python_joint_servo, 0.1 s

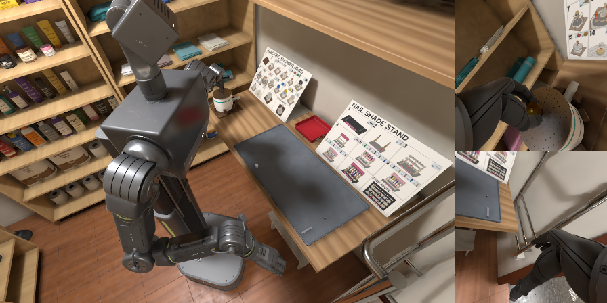R joints -17 18 -9 130 3 -75 19, 381 -199 138, 0 0 -100, 100 0 0, 81, tips 13 -10 103, 18 89 104, 3 90 105, -11 90 102, -24 88 86. L joints -38 15 81 95 17 -71 41, -43 693 147, -1 -1 -100, 32 -95 0, 22, tips 13 -23 104, 20 -56 105, 5 -58 105, -9 -34 52, -18 -33 47. Torso joints 930. Base. Camera 399 -407 925, -26 60 -75, 96 27 -11
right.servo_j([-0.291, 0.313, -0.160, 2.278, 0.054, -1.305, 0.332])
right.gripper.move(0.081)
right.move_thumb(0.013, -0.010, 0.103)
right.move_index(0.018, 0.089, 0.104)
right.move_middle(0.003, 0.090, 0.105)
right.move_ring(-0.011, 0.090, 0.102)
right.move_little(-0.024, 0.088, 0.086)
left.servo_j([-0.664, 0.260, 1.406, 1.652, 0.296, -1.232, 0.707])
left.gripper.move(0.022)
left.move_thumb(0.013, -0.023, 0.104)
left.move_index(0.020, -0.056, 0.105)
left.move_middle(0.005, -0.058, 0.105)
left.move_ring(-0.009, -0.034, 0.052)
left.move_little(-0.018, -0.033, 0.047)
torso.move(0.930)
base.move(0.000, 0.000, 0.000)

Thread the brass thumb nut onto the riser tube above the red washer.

right.servo_j([-0.290, 0.312, -0.161, 2.277, 0.053, -1.306, 0.332])
left.servo_j([-0.867, 0.257, 1.383, 1.557, 0.845, -0.939, 0.082])
left.gripper.move(0.007)
left.move_thumb(0.013, -0.034, 0.101)
left.move_index(0.019, -0.051, 0.104)
left.move_middle(0.005, -0.053, 0.104)
left.move_ring(-0.009, -0.034, 0.051)
left.move_little(-0.018, -0.033, 0.045)
